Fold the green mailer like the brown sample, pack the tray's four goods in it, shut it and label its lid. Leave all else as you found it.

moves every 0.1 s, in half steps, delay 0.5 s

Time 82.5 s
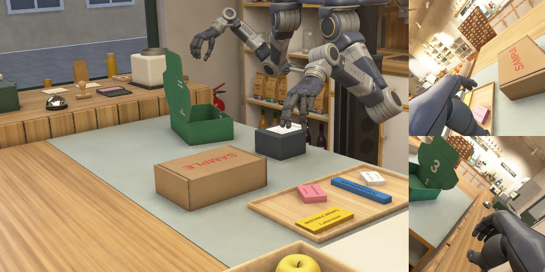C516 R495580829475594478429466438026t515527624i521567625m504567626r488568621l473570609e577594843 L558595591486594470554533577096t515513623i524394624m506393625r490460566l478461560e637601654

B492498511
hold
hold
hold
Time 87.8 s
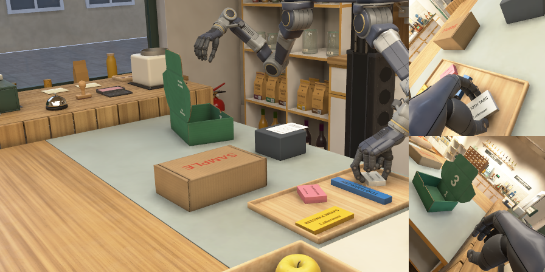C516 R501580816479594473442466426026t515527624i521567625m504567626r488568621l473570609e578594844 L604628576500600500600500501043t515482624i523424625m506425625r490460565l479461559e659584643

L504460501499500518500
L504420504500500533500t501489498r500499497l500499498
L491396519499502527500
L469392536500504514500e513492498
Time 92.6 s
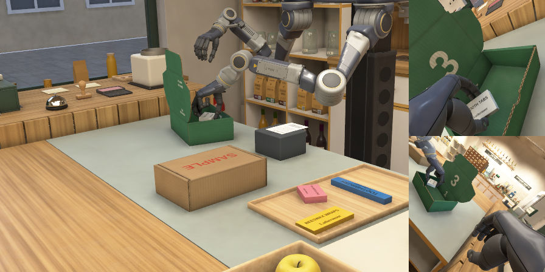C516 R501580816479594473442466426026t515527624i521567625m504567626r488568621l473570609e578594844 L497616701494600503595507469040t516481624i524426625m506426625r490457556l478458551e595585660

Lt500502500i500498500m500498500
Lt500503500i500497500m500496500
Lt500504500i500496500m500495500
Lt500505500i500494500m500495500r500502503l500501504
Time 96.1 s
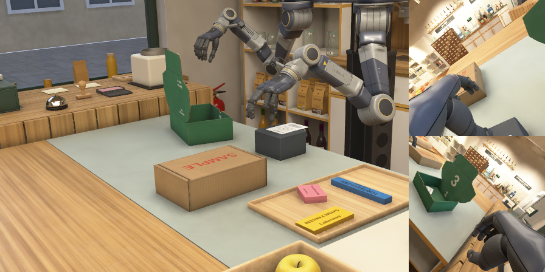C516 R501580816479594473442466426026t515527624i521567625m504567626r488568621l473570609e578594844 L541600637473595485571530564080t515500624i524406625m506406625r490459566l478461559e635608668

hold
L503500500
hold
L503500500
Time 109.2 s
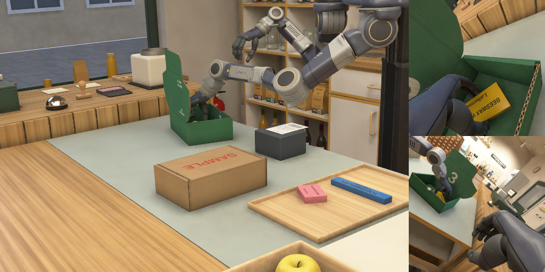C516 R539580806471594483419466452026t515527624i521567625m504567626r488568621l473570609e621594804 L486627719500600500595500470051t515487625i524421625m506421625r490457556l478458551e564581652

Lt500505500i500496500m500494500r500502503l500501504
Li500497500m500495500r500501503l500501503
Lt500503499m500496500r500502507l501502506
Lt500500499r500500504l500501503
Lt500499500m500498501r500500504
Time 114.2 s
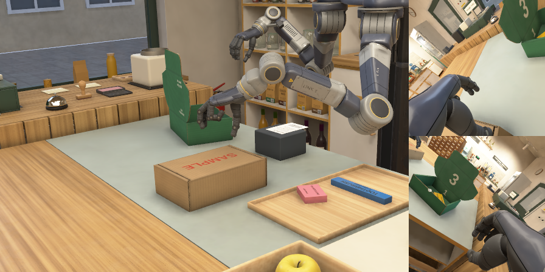C516 R534579803471594482421466449026t515526624i521567625m504567626r488568621l473570609e616594806 L506600611478597507592523469075t515498625i524409625m507408625r490460566l479460559e609592599

B509472564
B507475556
B506480545
B504486532
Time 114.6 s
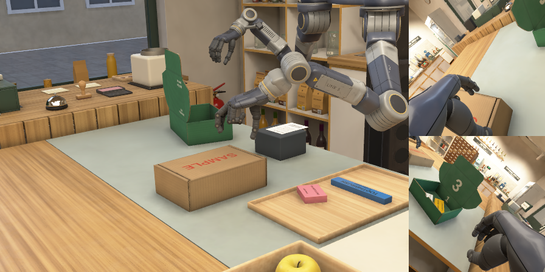C516 R512580793475594476432466436026t515527624i521567625m504567626r488568621l473570609e593594811 L520600599477597503596523486075t515498625i524409625m507408625r490460566l479460559e623592606

B502493517
hold
hold
hold
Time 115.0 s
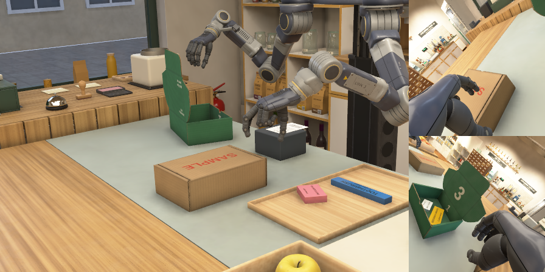C516 R491580779480594472446466423026t515527624i521567625m504567626r488568621l473570609e567594811 L537600590477597498597523506075t515498625i524409625m507408625r490460566l479460559e637592616

hold
hold
L528502450500504497500
L555508398503510494500
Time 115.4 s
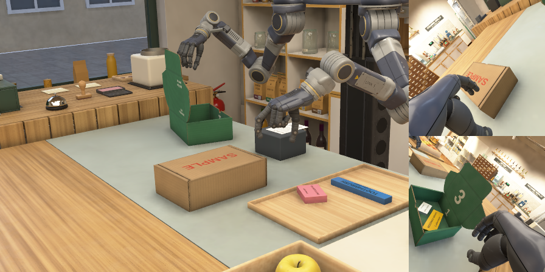C516 R485580773482594471451466420026t515527624i521567625m504567626r488568621l473570609e559594810 L543600587477597497597523512075t515498625i524409625m507408625r490460566l479460559e641592620

L560516386503508494500
L552526398500504494500
L544550412498500496500
L534568428498496496500e497488492
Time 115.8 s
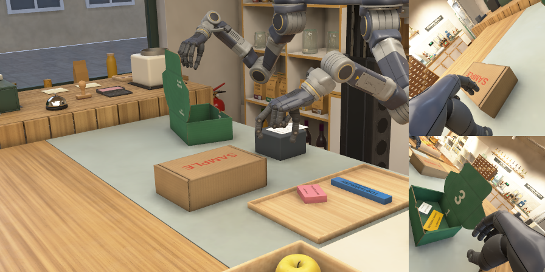C516 R486580773482594471450466420026t515527624i521567625m504567626r488568621l473570609e559594810 L543600587477597497597523512075t515498625i524409625m507408625r490460566l479460559e641592620

L521550460
hold
hold
hold
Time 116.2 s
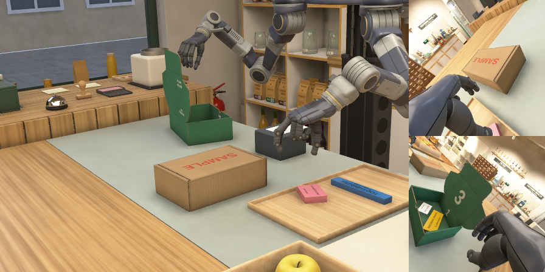C516 R486580772482594471451466420026t515527624i521567625m504567626r488568621l473570609e559594810 L554604565481598499598519507075t515498625i524409625m507408625r490460566l479460559e642585614

hold
hold
hold
L501496501
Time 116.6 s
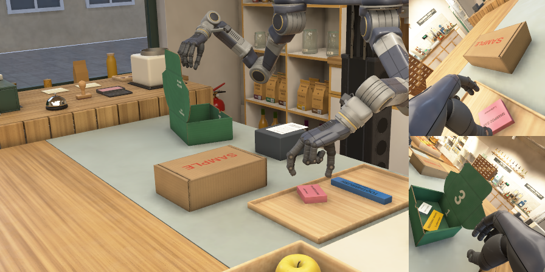C516 R486580772482594471450466420026t515527624i521567625m504567626r488568621l473570609e559594810 L559614554483599499598517508075t515498625i524409625m507408625r490460566l479460559e641583613

hold
hold
hold
L501528501502498486500i500501500m500501500
L503558503503498473500t500495500i500503500m500503500r500500499l500500499
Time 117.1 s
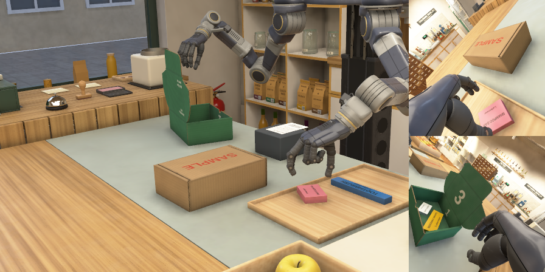C516 R486580772482594471451466420026t515527624i521567625m504567626r488568621l473570609e559594810 L559614555483599498598517508075t515498625i524409625m507408625r490460566l479460559e641583613

L503568503501500476500t500500499i500501500m500501500r499500500l500501500
L501558501500500486500t500495500i500503500m500503500r500500499l500500499
L500534503501500493500t500501500i499500500m500501500r500500501l500500501
L501510501i499500500m499500500
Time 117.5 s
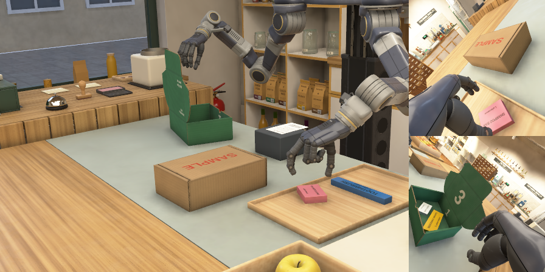C516 R486580773482594471451466420026t515527624i521567625m504567626r488568621l473570609e559594810 L559614555484599499598516509075t515499625i524409625m507408625r490460566l479460559e641583613

Lt500501500i500499500m500499500
Lt500496500i500504500m500504500
Lt500489500i501512500m500512500
Lt500489500i500512500
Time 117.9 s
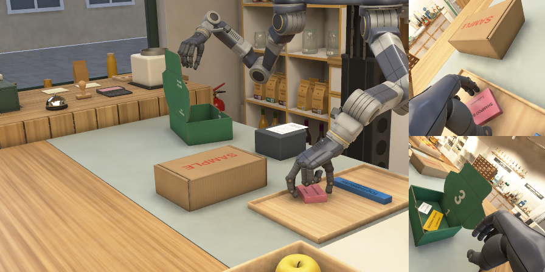C516 R485580772482594471450466420026t515527624i521567625m504567626r488568621l473570609e559594810 L560628555500600500600500509070t515496624i524411625m507410625r490460565l479461559e637583612

Lt500490500i500505500m500511500
Lt500502500m500505500
Lt500498500i500502500m500501500r500500499l500500499
Lt500493499i500505499m500502499r500500497l500500498
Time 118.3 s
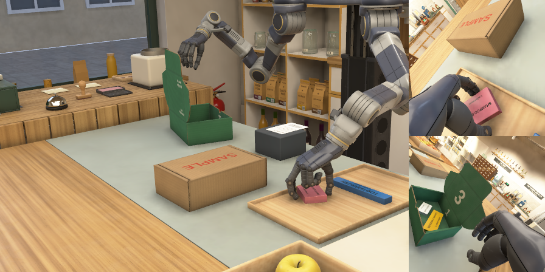C516 R486580773482594471451466420026t515527624i521567625m504567626r488568621l473570609e559594810 L560628555500600500600500509067t515494625i523413625m506412625r490460566l479461560e636583612

Lt500487499i500506500m500504499l501500497
Lr500500497
Lt501488499i499507500m500506499r500500497l501499497
L501500501i499508499m500507499r500500497
Lr500500497l500500498
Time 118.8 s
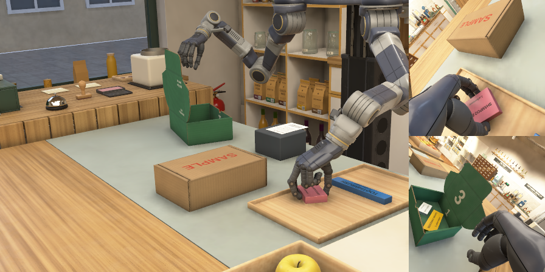C516 R486580773482594471450466420026t515527624i521567625m504567626r488568621l473570609e559594810 L560628555500600500600500509054t515489625i524420625m506421625r490460566l479461560e636583612

Lr500500497l500500498
L501494501497500503500
L504460501498500517500r500499497l500499498
L507422504498500531500
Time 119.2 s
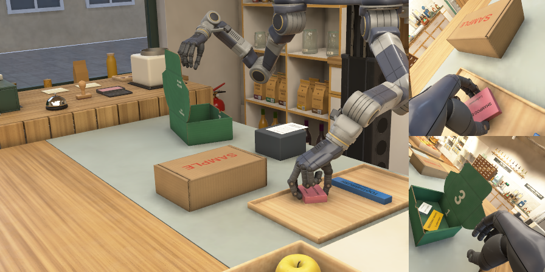C516 R486580773482594471451466420026t515527624i521567625m504567626r488568621l473570609e559594810 L560628555500600500600500509051t515487625i524421626m506421625r490460563l479460557e636583612

L499396521497502527500e531504505
L484392543498504514500i500506499m500505499r499499499l500499498e520492497
L472422565500506506500e508498500
L466460578502506504500
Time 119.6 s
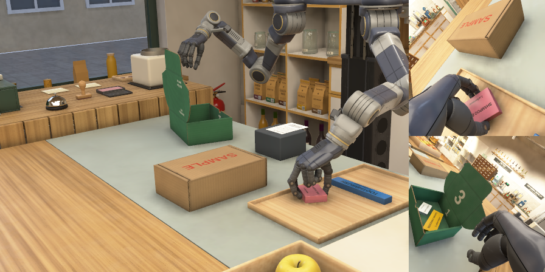C516 R486580772482594471450466420026t515527624i521567625m504567626r488568621l473570609e559594810 L559627555498600500600502509050t515487625i524422625m506422625r490460559l479460554e637583612

L461480592502508504500r500499499
L457486602502508504500
L453490609503510506500e491526522
L450492615502510507500e488524522
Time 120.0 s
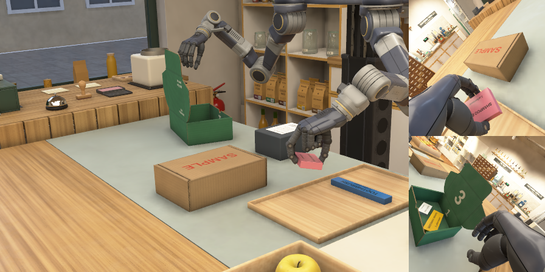C516 R486580773482594471451466420026t515527624i521567625m504567626r488568621l473570609e559594810 L557605561481598498598519507050t515487625i524422625m506422625r490459557l478459552e643584614

L447494618500510506500e482524522
L449494619500510506500e477522519
L450496615500508506500e474518519
L453498612502508504500e469516518
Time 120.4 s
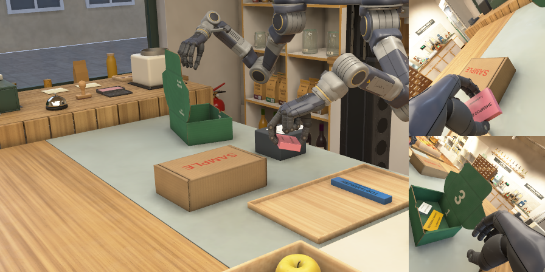C516 R486580772482594471450466420026t515527624i521567625m504567626r488568621l473570609e559594810 L547601582479598500598521502050t515487625i524422625m507422625r490458556l478458551e642589617

L453500609502508504500e467514515
L454500608500506506500e464512515
L454498608502506507500e461508515
L454500608503506506500
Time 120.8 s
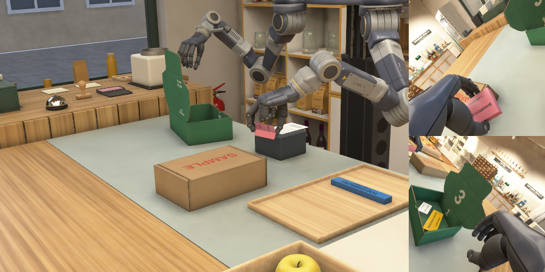C516 R486580773482594471450466420026t515527624i521567625m504567626r488568621l473570609e559594810 L535600608474597502597526494050t515487625i524422625m507422625r490458556l478458551e639594622

L454502608500506506500
L454502608499506504500t502487498r500499500
L454500608500506503500
L454500608502506504500e438490516
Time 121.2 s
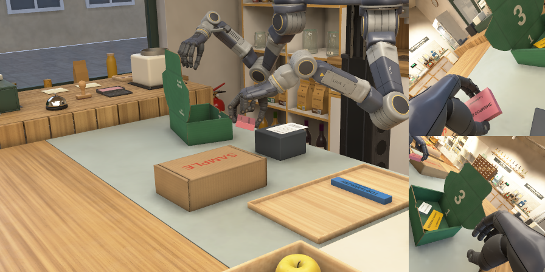C516 R486580773482594471450466420026t515527624i521567625m504567626r488568621l473570609e559594810 L524600632471596504595529490050t515487625i524422625m507422625r490458556l478458551e632597626

L455500606500508503500e435484516
L455502606499510501500e430482522
L454502608500510500500e425476528
L454504608498510496500
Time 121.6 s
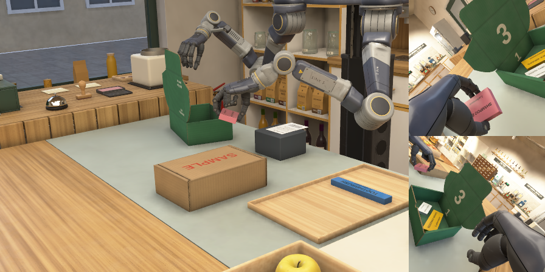C516 R485580773482594471450466420026t515527624i521567625m504567626r488568621l473570609e559594810 L513601656469595505594532485050t516487624i524422625m507422625r490457556l478458551e621598629

L453506606498512493500
L453506606497514492500
L453506606497516489500t500488499i499507499
L457506599497514489500
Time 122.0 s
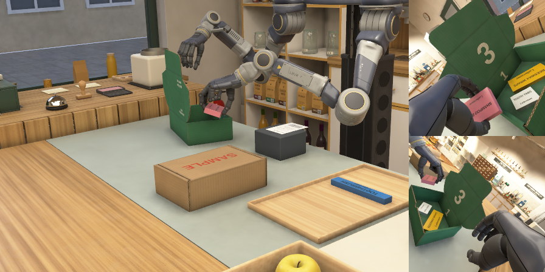C516 R485580773482594471450466420026t515527624i521567625m504567626r488568621l473570609e559594810 L502602680468595507592532479050t516487624i524422625m507422625r490457556l478458551e606595634

L475502559498508493500e455462540
L495498517
hold
hold
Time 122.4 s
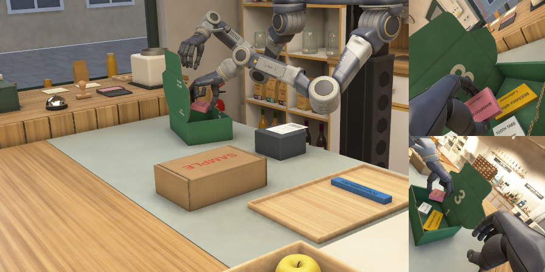C516 R485580773482594471450466420026t515527624i521567625m504567626r488568621l473570609e559594810 L491603704476597508592526470050t516487624i524422625m507422625r490457556l478458551e587587643

hold
hold
hold
L503500497
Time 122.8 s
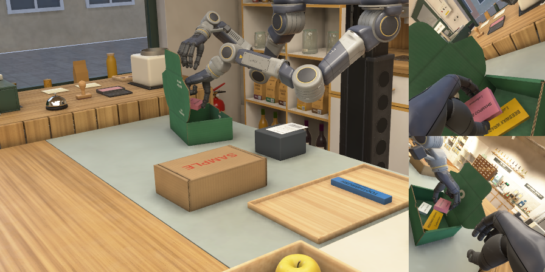C516 R485580773482594471450466420026t515527624i521567625m504567626r488568621l473570609e559594810 L486604716481598508591521465050t516487624i524422625m507422625r490457556l478458551e577580652

hold
hold
hold
L497532500495494487500
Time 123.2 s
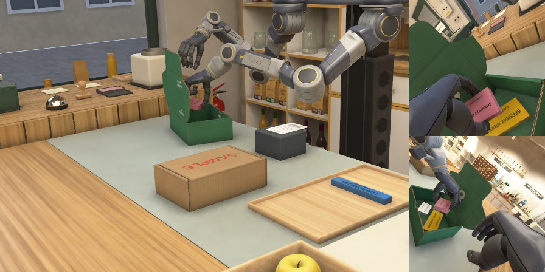C516 R485580773482594471450466420026t515527624i521567625m504567626r488568621l473570609e559594810 L486604715480598508591521465050t516487624i524422625m507422625r490457556l478458551e577580651

L492566500491488475500
L492578500489490473500
L494572500492496479500
L500552500495498487500
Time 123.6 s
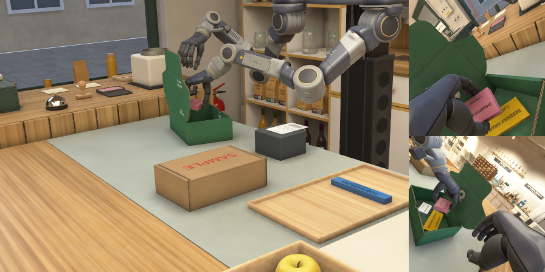C516 R485580773482594471450466420026t515527624i521567625m504567626r488568621l473570609e559594810 L486604715480598508591521465050t516487624i524422625m507422625r490457556l478458551e578580651

L503530497t500491499i499505500m500504499
L504512498t500497500i500502500m500501500
Lt500501500i500499500m500499500
Lt500502500i500498500m500498500
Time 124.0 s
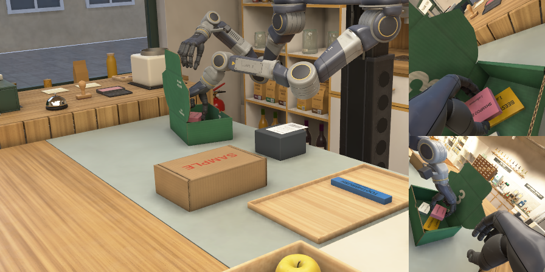C516 R485580773482594471450466420026t515527624i521567625m504567626r488568621l473570609e559594810 L485618715497600501595503470050t516487624i524422625m507422625r490457556l478458551e574578658

Lt500503500i500497500m500497500
Lt500504500i500496500m500496500
Li500495500m500495500r500502503l500502504
Lt500501500r500501503l500501503
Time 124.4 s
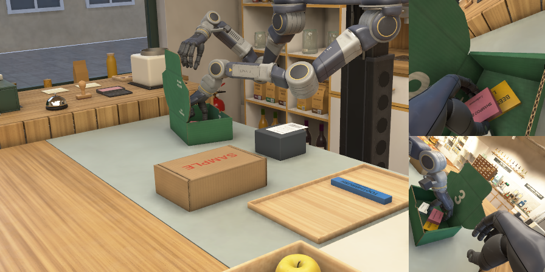C516 R486580773482594471451466420026t515527624i521567625m504567626r488568621l473570609e559594810 L485625714500600500596500470051t516488624i524422625m507421625r490457556l478458551e574578661

Lr500502507l501502506
Lr500500504
Lr500500504l500500503
Lr500500502l500500502
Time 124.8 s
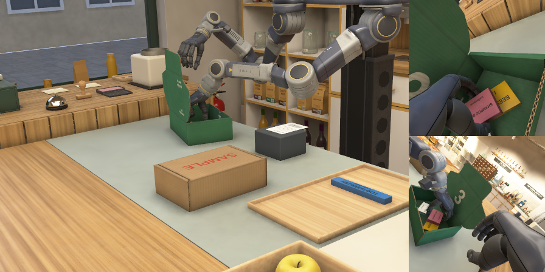C516 R485580773482594471450466420026t515527624i521567625m504567626r488568621l473570609e559594810 L485625715500600500595500470059t515492624i524418625m507418625r490457556l478458551e574578661

Lr500500502l500500502
hold
Lr500501501
L503490500500502503500r500501501
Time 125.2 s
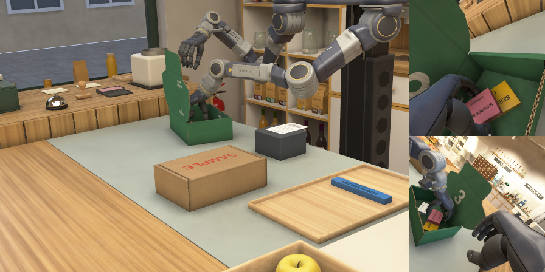C516 R485580773482594471450466420026t515527624i521567625m504567626r488568621l473570609e559594810 L485625715500600500596500470062t515492624i524415625m507415625r490459563l479461557e574578661

L507448498505502513500
L515408492509504522500t500495500i500504500m500504500r500500501e514504453
L528406479511508532500i500505500m500505500e533520435
L538426465511510535500t500495500i500505500m500505500
L543454439509502525500i500501500m500501500
R503498500 L544476415506492514500t500494500i500503500m500503500r500500499l500500499
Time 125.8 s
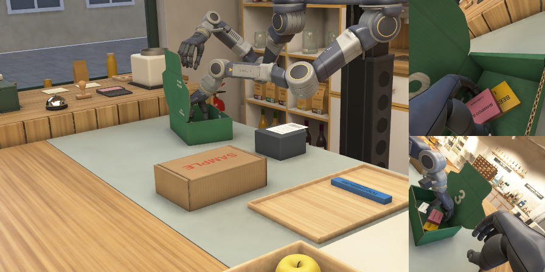C516 R485580773482594471450466420026t515527624i521567625m504567626r488568621l473570609e559594810 L485624715500600500595500470062t515492624i524415625m507415625r490459565l479461559e574578661

L546490395503484508500t499499500i500501500m500501500r500501500l500500501e573540451
L550494382502480507500t500495500i500504500m500504500r500500499l501500500e579536454
L551494381502480504500t500501500i499500500m499500500r500500501l501500501
L553496385501482501500t500501500i500499500
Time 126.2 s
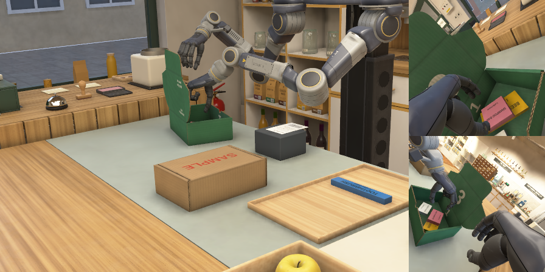C516 R486580773482594471451466420026t515527624i521567625m504567626r488568621l473570609e559594810 L489606711478597508591523466053t516488624i524420625m507419625r490459566l479461559e581583648

L556498393501484499500i500499500m500499500
L558498400500484497500
L559498405500486497500e566516488
L563500406501486496500
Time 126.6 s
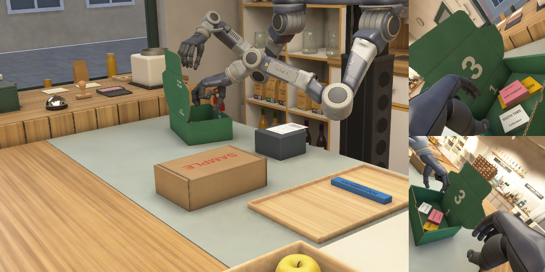C516 R485580773482594471450466420026t515527624i521567625m504567626r488568621l473570609e559594810 L499602689468594508591533476048t515484624i524421625m507421625r490460566l479461559e598593637

L568500407500486494500
L569498409500488494500
L571498410500488494500
L571498410501486496500e554506507
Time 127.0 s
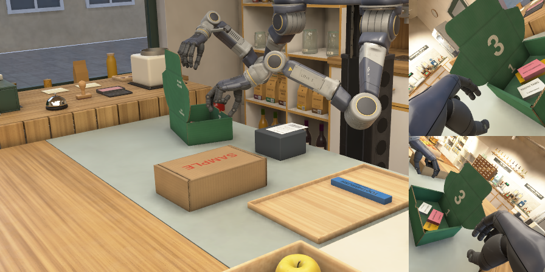C516 R486580773482594471450466420026t515527624i521567625m504567626r488568621l473570609e559594810 L510601665466594505593534489049t515485624i524421625m506421625r490460566l479461560e615599633

L569498411501486496500e551504507
L569498411500486494500e544502506
L571500410500484494500e538500506
L569500409501484496500e535498503
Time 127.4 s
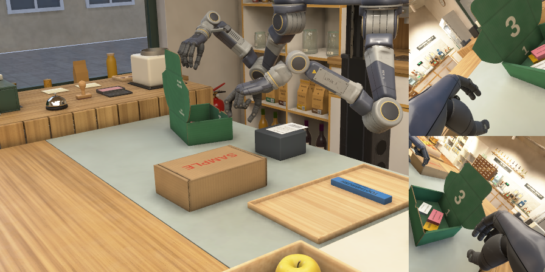C516 R486580773482594471450466420026t515527624i521567625m504567626r488568621l473570609e559594810 L525601645469595502595531498049t515485624i524421625m506421625r490460566l479461560e630603634

L569500409501484496500e533496500
L569500406500482494500e528494496
L569502403500480494500e527490492
L570502401501480496500e527488489
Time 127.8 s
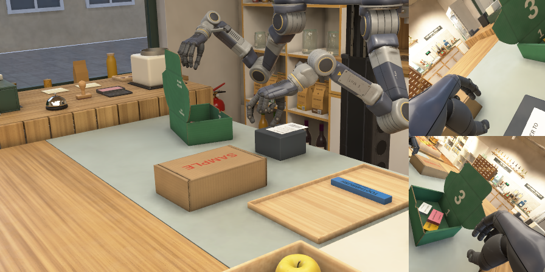C516 R486580773482594471451466420026t515527624i521567625m504567626r488568621l473570609e559594810 L540600625471596499595528509049t515485624i524421625m506421625r490460566l479461560e641605636

L572504403501480496500e525488488
L569504406500480494500e521486487
L566506409500480494500e519484485
L564508412500480494500e518484484
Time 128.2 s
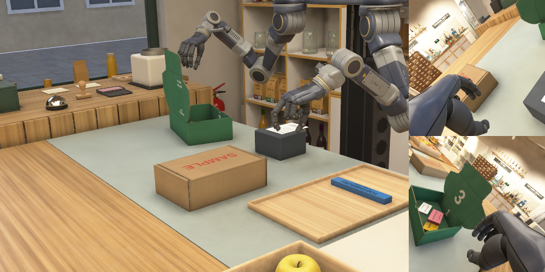C516 R486580773482594471450466420026t515527624i521567625m504567626r488568621l473570609e559594810 L555601605475597496594525521049t515485624i524421625m506421625r490460566l479461560e649604637

L560510419500482497500e515486484
L556518426500482497500e512488490
L549546433498484496500
L541568445498486496500
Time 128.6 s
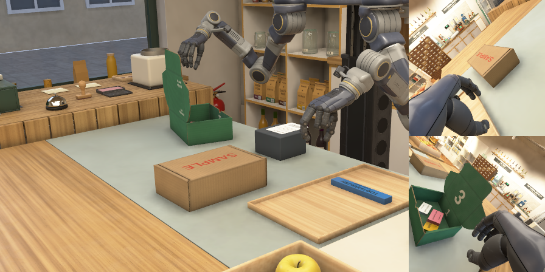C516 R486580773482594471451466420026t515527624i521567625m504567626r488568621l473570609e559594810 L571602583479598494591522536049t515485624i524421625m506421625r490460566l479461560e654602634

L524550468500490497500
L508516491
L501500501
hold
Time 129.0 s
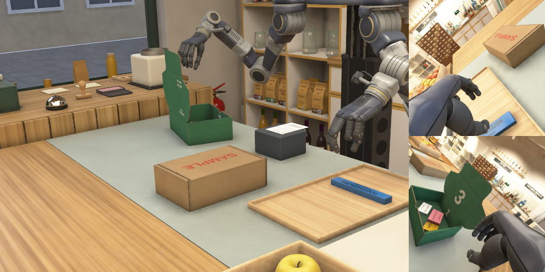C516 R486580773482594471450466420026t515527624i521567625m504567626r488568621l473570609e559594810 L584604565483598492585519548049t515485624i524421625m506421625r490460566l479461560e658598631

hold
hold
hold
L500498503
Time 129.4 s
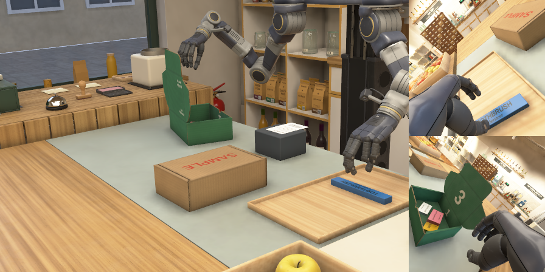C516 R486580772482594471451466420026t515527624i521567625m504567626r488568621l473570609e559594810 L590614557486599491582517554049t515485624i524421625m506421625r490460566l479461560e658600633

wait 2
L501500501
hold
L501514501504500493500t500497500i500501500m500501500
L504542501511500483500t500492499i500504499m500504499r500500498l500500498
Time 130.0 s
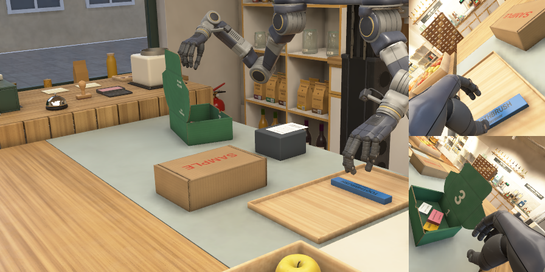C516 R486580773482594471451466420026t515527624i521567625m504567626r488568621l473570609e559594810 L590614557486599490582517554049t515485624i524421625m506421625r490460566l479461560e658600633

L504558501513500480500t500498500i500501500m500501500r500500499l500501500
L503560500512500484500t500494500i500503500m500503500r500500499l500500499
L500546500507500490500t500502500i500500501m500500501r500500501l500500501
Lt500502500
L501502501
Li500499500m500499500
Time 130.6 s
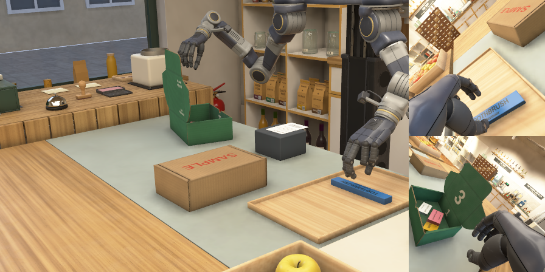C516 R486580773482594471451466420026t515527624i521567625m504567626r488568621l473570609e559594810 L590619558492600494583510555045t515483624i524423625m506422625r490460566l479461559e657599632

L501502501t500492501i500509500m500509500
Lt500488501i500513500m500513500
Lt500488500i500513500
Lt500494499i500504499m500502499
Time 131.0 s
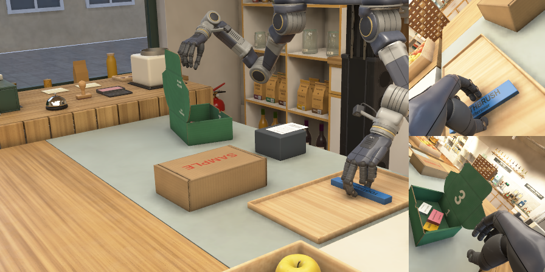C516 R486580773482594471451466420026t515527624i521567625m504567626r488568621l473570609e559594810 L590628558500600500584500555041t515481624i524425626m506424625r490460566l479461559e655599631

Lt501489497i500504498m500503498r500500498l500500498
Lt501485496i499506498m500505498r500500497
Lm500506498l501500497
Lt501487497r500500497
